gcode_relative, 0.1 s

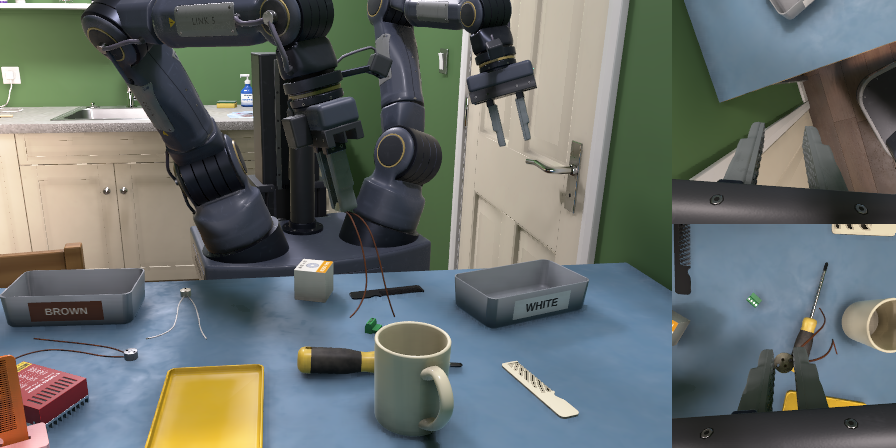R 517 -101 1103, 11 22 -97, 99 9 13, 16. L 277 304 1122, 31 15 -94, -56 -77 -31, 32. Base. Camera 1216 -346 1304, -90 31 -30, 32 95 0

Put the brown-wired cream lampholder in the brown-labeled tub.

T1 G91 G1 X-13.6 Y-20.6 Z-0.2 A-2.0 B0.1 C3.4 S0.2
